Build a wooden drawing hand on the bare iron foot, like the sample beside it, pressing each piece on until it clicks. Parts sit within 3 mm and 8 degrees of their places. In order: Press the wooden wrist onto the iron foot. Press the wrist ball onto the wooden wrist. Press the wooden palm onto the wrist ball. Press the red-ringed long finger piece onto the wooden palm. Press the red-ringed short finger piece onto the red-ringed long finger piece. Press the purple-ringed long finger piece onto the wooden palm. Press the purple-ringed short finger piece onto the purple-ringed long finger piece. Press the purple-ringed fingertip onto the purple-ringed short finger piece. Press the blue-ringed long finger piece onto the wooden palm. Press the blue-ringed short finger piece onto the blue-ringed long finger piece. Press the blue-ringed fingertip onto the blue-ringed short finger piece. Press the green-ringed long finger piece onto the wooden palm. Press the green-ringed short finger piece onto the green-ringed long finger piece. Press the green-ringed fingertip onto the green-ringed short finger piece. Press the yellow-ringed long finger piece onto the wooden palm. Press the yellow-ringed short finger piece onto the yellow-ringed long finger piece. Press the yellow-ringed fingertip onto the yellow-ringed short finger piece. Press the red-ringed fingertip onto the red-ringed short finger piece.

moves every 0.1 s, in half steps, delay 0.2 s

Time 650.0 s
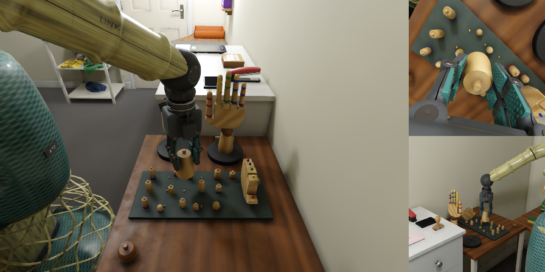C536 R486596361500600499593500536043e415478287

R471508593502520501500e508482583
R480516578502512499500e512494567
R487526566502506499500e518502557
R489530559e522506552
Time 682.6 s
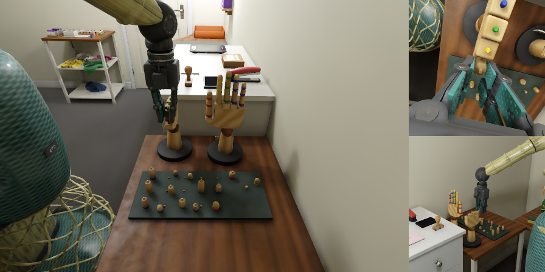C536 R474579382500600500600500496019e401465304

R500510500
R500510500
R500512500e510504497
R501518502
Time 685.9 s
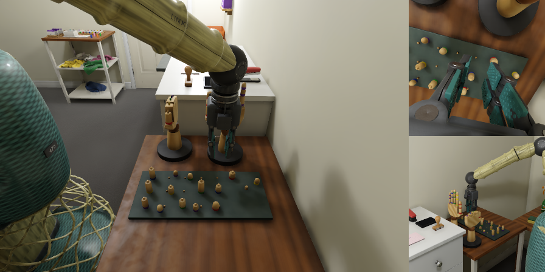C536 R516601364499600500600501497030e433487301

R514532496
R502514499
hold
hold
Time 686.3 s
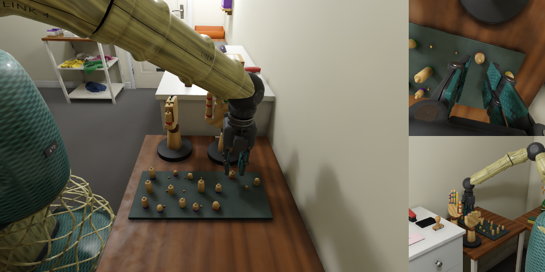C536 R523611362499600500600501497030e438492302

R500500500
R500508500
R500518500
R501530502
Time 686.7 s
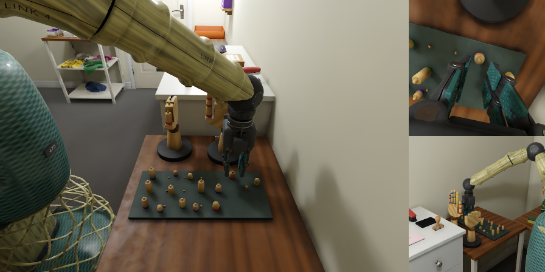C536 R523611362500600500600500497030e439492302

R501534502
R498530501
R498522501e510510497
hold
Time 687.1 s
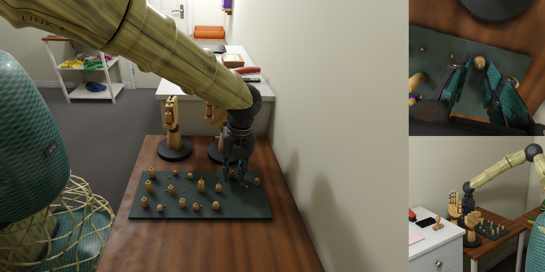C536 R523618362500600500600500497030e441494304

hold
R500498500
R500498500500500500470
R500500500
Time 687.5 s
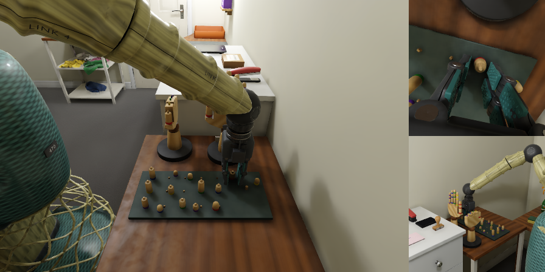C536 R523619362500600500600500497030e442495303

hold
hold
hold
hold
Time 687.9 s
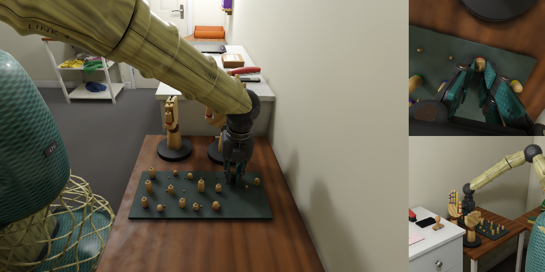C536 R523619362500600500600500497017e442495303

R500488500
R496474501
R489452505
R477434508e464468491
R459418515e449456489
R440412522e440448491
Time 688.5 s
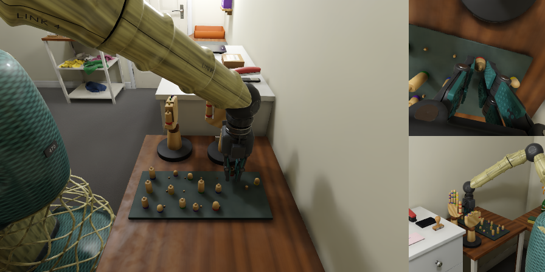C536 R522612362500600500600500497017e437490302

R431410527e432446495
R427410528e430448494
R426412526e430452494
R426412526e430454494
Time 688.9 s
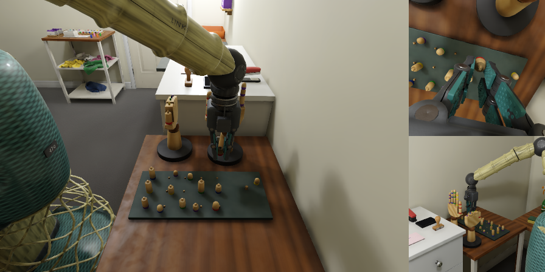C536 R509593367501600500600499497017e422479300

R427414528e432460493
R429420527e434464493
R431440527e443472497
R435460528e452476500
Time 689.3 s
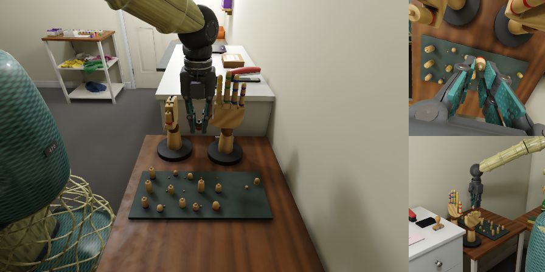C536 R493575372501600500600499497017e407469299

R439484527e462482504
R445498525e471486506
R456504520
R471502514
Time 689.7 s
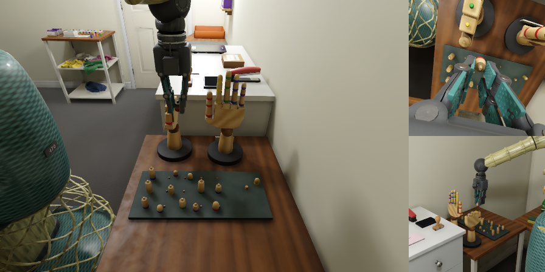C536 R481568377500600500600500497017e400466299

R486502508
hold
hold
hold
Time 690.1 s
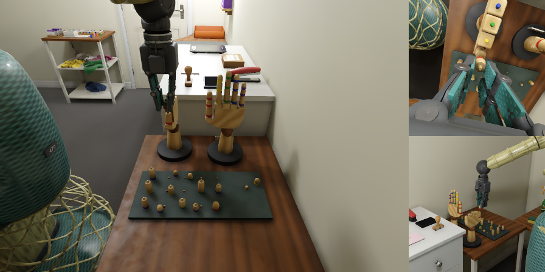C536 R474568380500600500600500497017e396464301

R501502502
R502504506
R502504508
R502504508
